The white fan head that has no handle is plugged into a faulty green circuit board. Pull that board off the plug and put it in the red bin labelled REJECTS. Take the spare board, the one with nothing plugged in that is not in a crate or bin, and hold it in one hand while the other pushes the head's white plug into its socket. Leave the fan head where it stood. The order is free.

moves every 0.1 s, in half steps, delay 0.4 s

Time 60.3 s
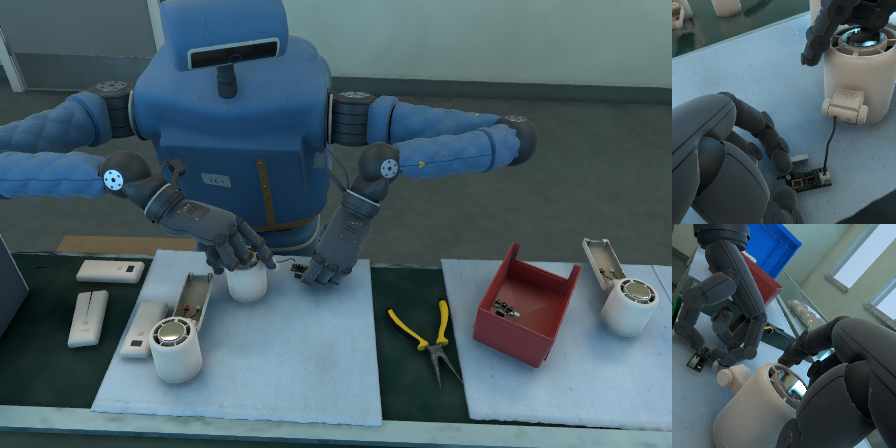C540 R468648404537591483583459462050t517501623i528591624m506544575r487540566e354626438 L496663413459591511515495599004t518469607i525443609m506455563r486457557e588628469

Rt501511505i499482501
Rt502517500i499484498m500500497r500500497
Rt502519498i499486495m500500497r500500497
Rm500500497
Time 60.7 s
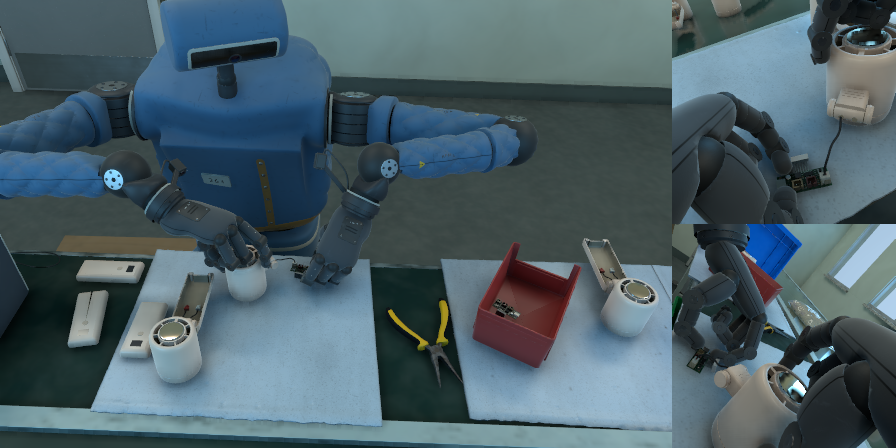C540 R468648404537591483583460462041t516508622i527588624m506544573r487540566e354626438 L496663413459591511515495599004t518469607i525443609m506455563r486457557e588628469

Rm500500497r500500497
Rm500500497
hold
Rm500500497r500501498
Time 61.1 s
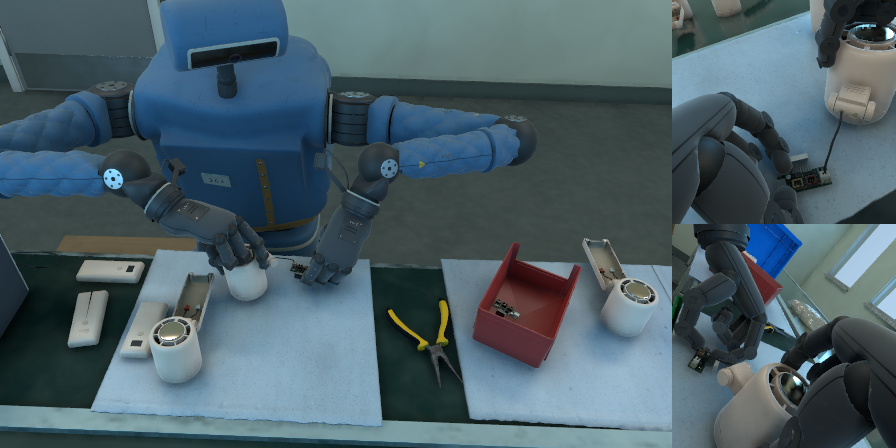C540 R468648404536592483583460462037t516510624i527584623m506544569r487540562e355626438 L496663413459591511515495599004t518469607i525443609m506455563r486457557e588628469

hold
hold
Rm500501499r500501498
hold
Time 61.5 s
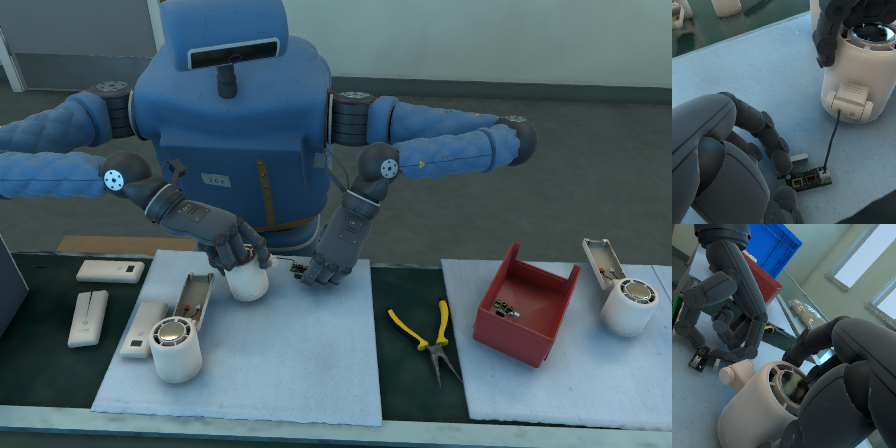C540 R468649404537592483583460462036t515511623i527583622m506544566r487540559e354626438 L496663413459591511515495599004t518469607i525443609m506455563r486457557e588628469

hold
hold
hold
hold
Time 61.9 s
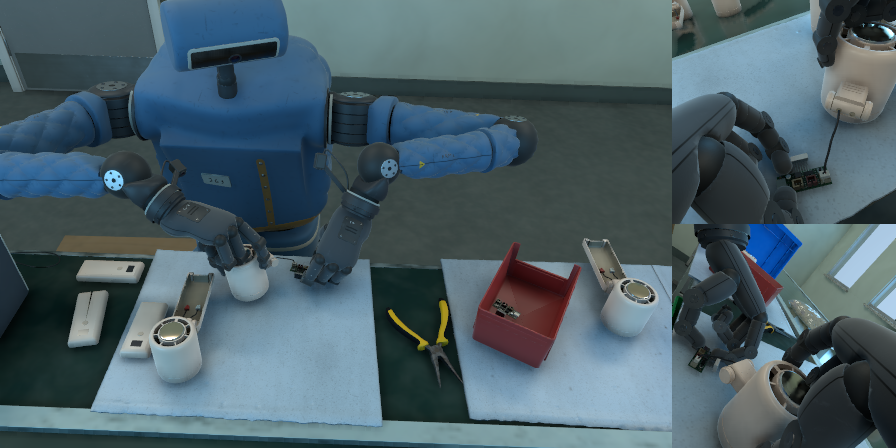C540 R468649404537591483583460462036t515511623i527583622m506544563r487542557e354626438 L496663413459591511515495599004t518469607i525443609m506455563r486457557e588628469

hold
hold
hold
hold
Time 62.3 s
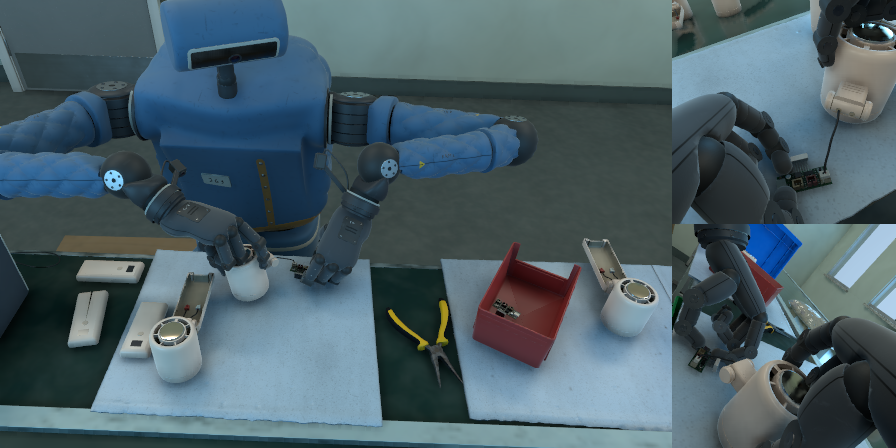C540 R468649404537591483583460462036t516511623i527583622m506545563r487542556e354626438 L496663413459591511515495599004t518469607i525443609m506455563r486457557e588628469

hold
hold
hold
hold
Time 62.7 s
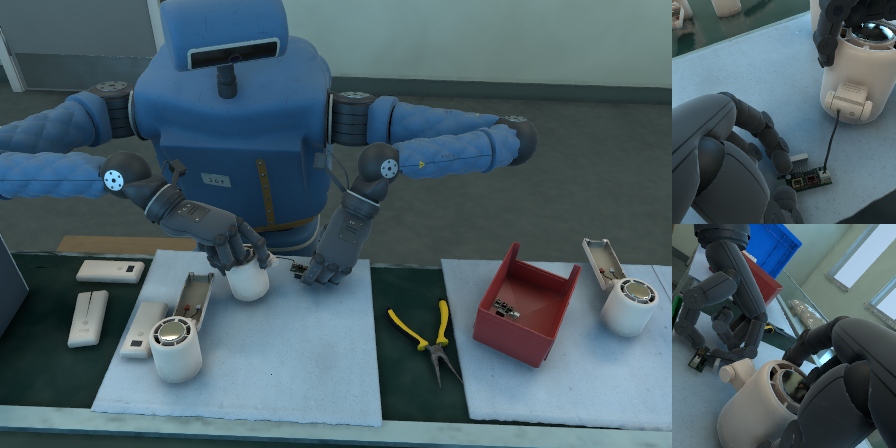C540 R468649404537591483583460462035t516511623i527582622m506545563r487542556e354626438 L496663413459591511515495599004t518469607i525443609m506455563r486457557e588628469

R498480502 L498490502
R502460498 L500476498
R515456477500506498500 L511446479500496500500t500495499i500504498
R527464454500510498500 L521428459500490500500t500496499m500500501
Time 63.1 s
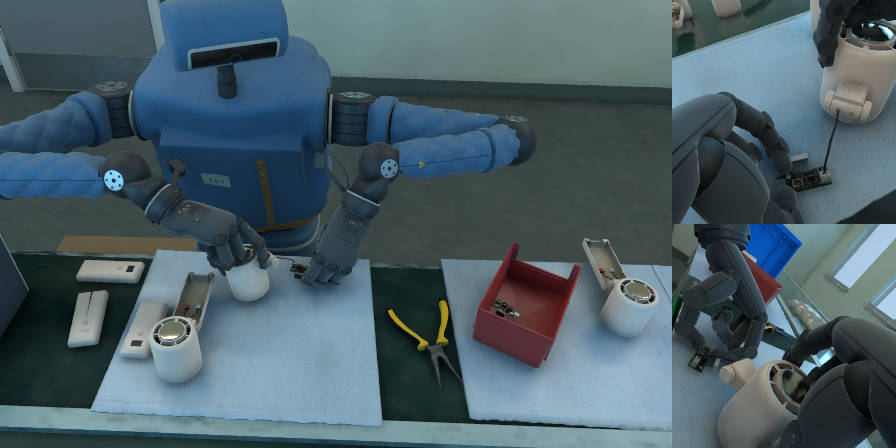C540 R468649404537591483583460462035t516512623i527582622m506545563r487542556e354626438 L496663413459591511515495599004t518469607i525443609m506455563r486457557e588628469

R538480439500514500500 L531452444500486500500t500497499r500501501
R544494433498516500500 L534486436500486500500i500503499m500500502r500501502e496498492
R546500429498516500500 L536502432498484500500m500500503e493500490
R544498429498516498500 L534502434498484500500r500501502e495504490
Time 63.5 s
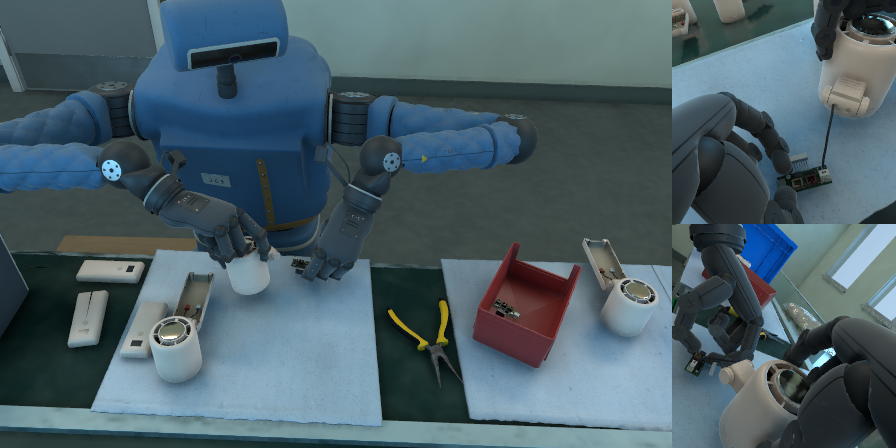C540 R471642400537591482582459459036t516511623i527583622m506545563r487542556e360622436 L498655410459591510513495599004t518469608i525443609m506455563r486457557e587625468

R546496431498516498500 L536502436498484500500e493502488
R546500429498516500500 L536504434498484500500
R546500429498516500500 L536504434498484500500i500503498
R546500429498518498500 L534504434500484498500
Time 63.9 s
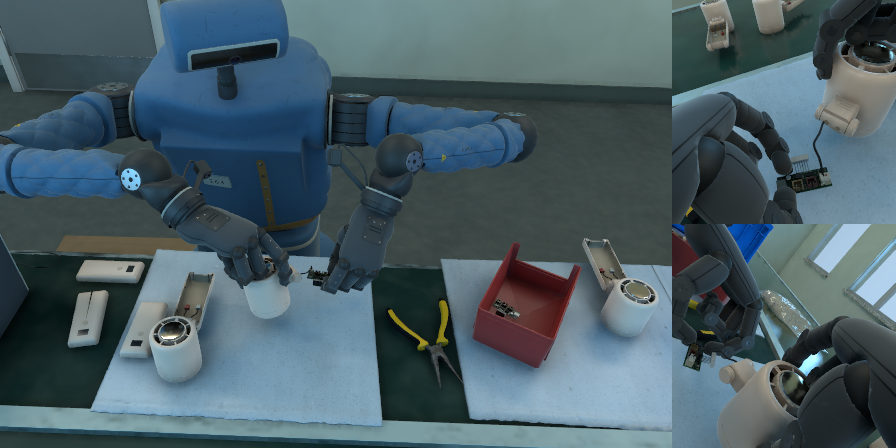C540 R481640384534592479577460450037t516510623i527583622m506545563r487542556e374621432 L506652395458590505501495600004t518469608i525443609m506455566r487458558e585624465

R544500431498518498500 L532502436500484498500t501496498
R540502437498514498500 L530506442498486500500i500504498m500500499r500499499
R527514456498510498500 L522524461498490500500t501495498m500500498
R515526477498508500500 L511542479498494500500i499506497r500499498
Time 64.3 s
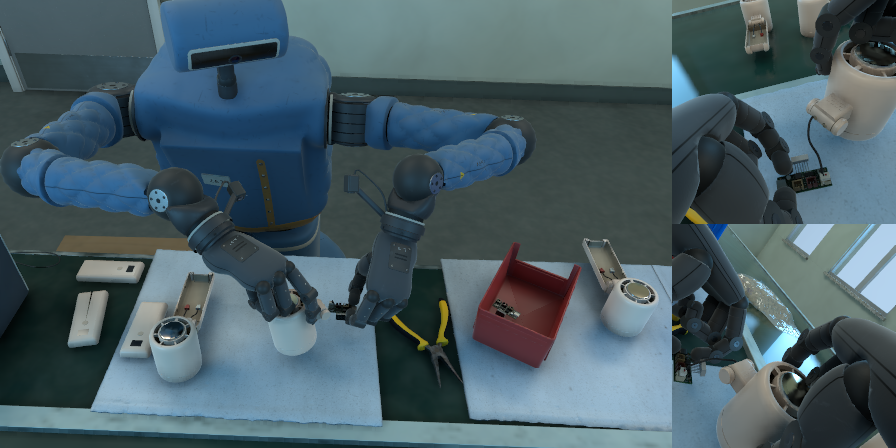C540 R491640368531592475570460441038t515510623i527583622m506545563r487542556e393620431 L514653380457590500490495599004t518469608i525443609m506455567r487459559e583624461

R503524490 L501538492t500494498m500500498
R500516500498502498500 L500526500
Lt500495499i500505498r500500499
L498504504t500498500i500501501e500498500
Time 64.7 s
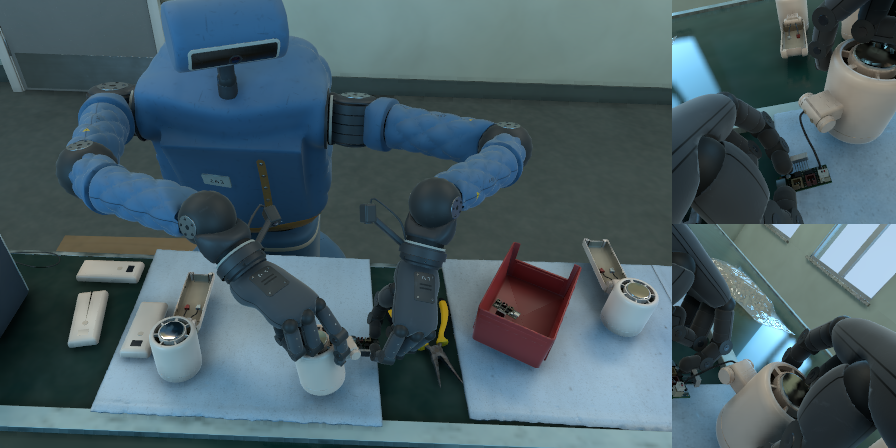C540 R499643356529591472565460435038t515509623i527583622m506545563r487542556e408623432 L520657368457590497481495598004t518469607i525443610m506455566r487458559e581626457

Li500501500
Lt500498499i500501501m500500499
Lt500497498i500501500
hold
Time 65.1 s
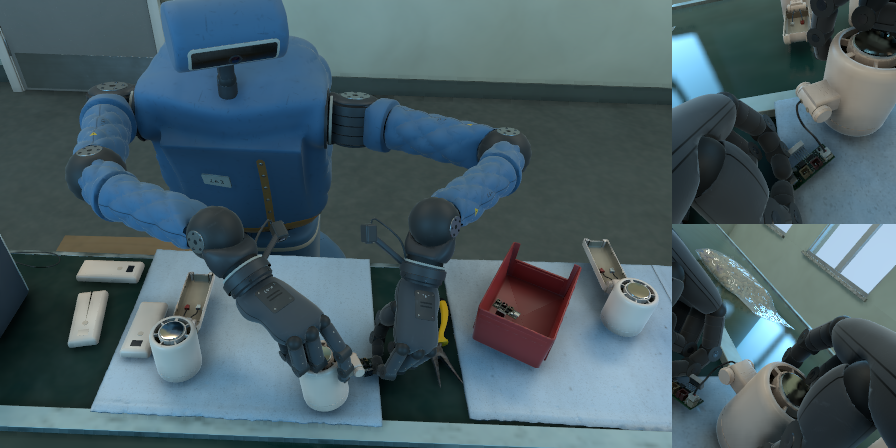C540 R500646354529591471564459435038t515509623i527583622m506545563r487542556e409624432 L521662367457590495480496598000t518464606i524450606m506455564r486458557e581627458

R496498506 Lt500495499i500502500
R494498506
hold
Li500503500
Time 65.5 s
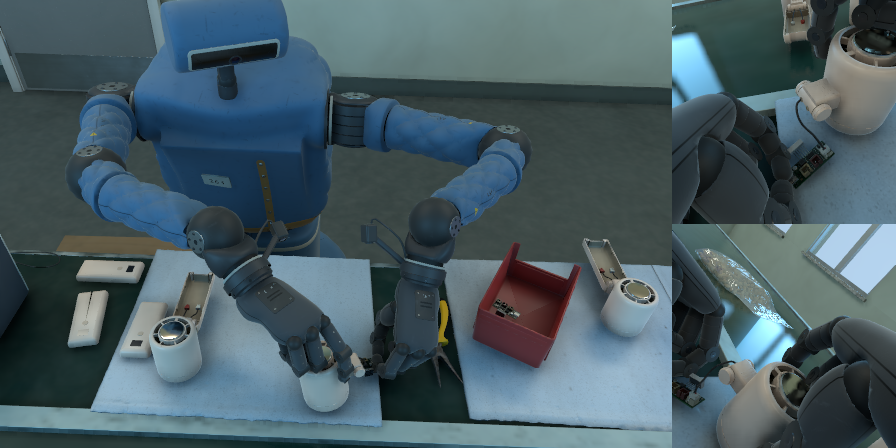C540 R500646354529591471564459435038t515509623i527583622m506545563r487542556e409624432 L521662367457590495480496598000t518463606i524451606m506455563r486458557e581627458

hold
Lt501496498
Lt501495498i500504499
L498498502500500500500
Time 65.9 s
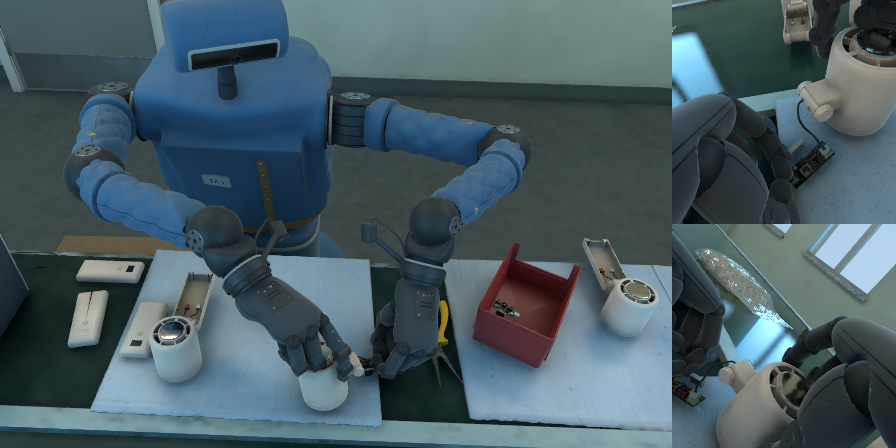C540 R499646355529591471563459435038t515509623i527583622m506545563r487542556e408624432 L521662367457590495480496598000t517462606i524451606m506455563r486458557e581627458

hold
Lt501494498
hold
Li500503498
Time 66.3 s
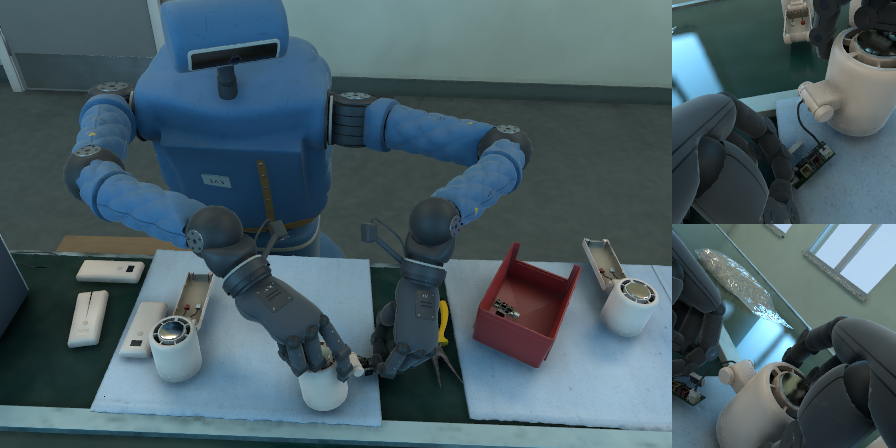C540 R499646355529591471563459435038t515509623i527583622m506545563r487542556e408624432 L521661367457590495480496598000t517462607i524452607m506455563r486458557e581627458

Lt501496498i500502498r500499499
L498498502t500499499i500499500r500499500
R496500504 L498496502m500500502r500501502
Lm500500504r500501503
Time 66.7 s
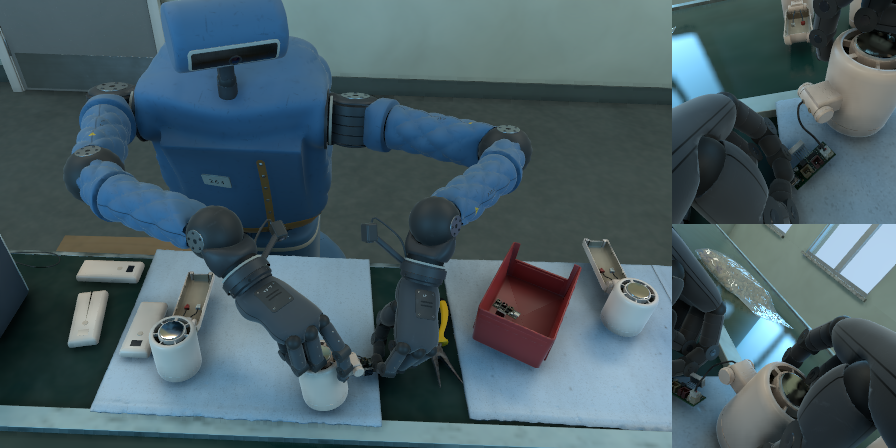C540 R499646355529591471564459435038t515509623i527583622m506545563r487542556e408624432 L521661367457590495480496598000t517462607i524452608m506455563r486458557e581627458

Lr500501503
Lt501499500m500500503r500501502
L498498502r500501502
Rt502512499i499490499r500501500 Lm500501501
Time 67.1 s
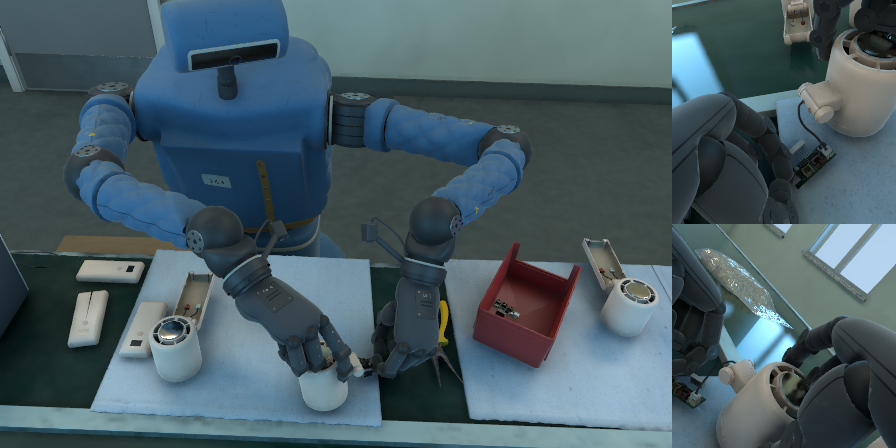C540 R499646355529591471564459435038t515509623i527583622m506545563r487542556e408624432 L521661367457590495480496598000t517462607i524450608m506456565r487458558e581627458

R496500504t501504500i500497500 L500494504t500499500i500499501m500501502r500500502
Rt500499500i500500501r500499500 L502490504t500501500i500495501m500501505r500501504
Ri500501503r500499500 L502486504t500502500i501493501m500500506r500501505
Rt500498500i500501503 L504486504t500501500i500495500m500500505r500501505
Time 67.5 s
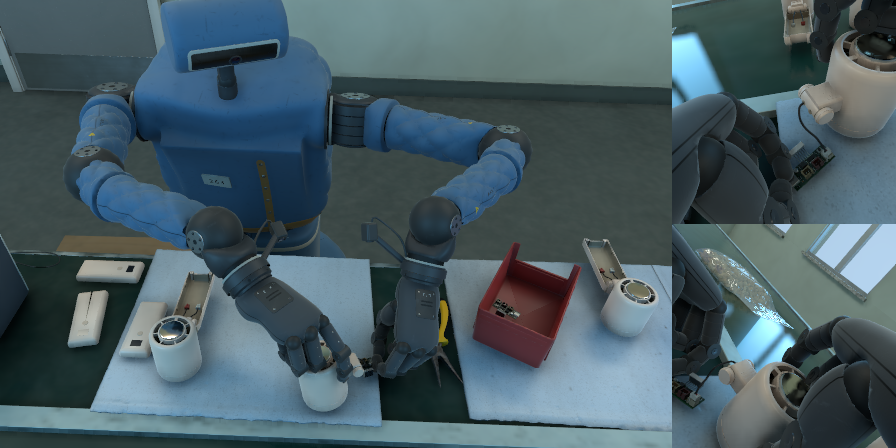C540 R499646355529591471564459435038t515509623i527583622m506545563r487542556e408624432 L521661367457590495480496598000t517462607i524450608m506456568r487459561e581627458

Rt500498501i500501503 L504482506500494500500t500503500i500496500
Rt500493501i500506501m500500502r500500502 L502482506500488500500i500497500r500500501
Rt501489501i501513500m500500506r500499505 L498488504500482500500t500508500i501492500
R498496506t501490500m500498507r500499505 L494496502500474498500
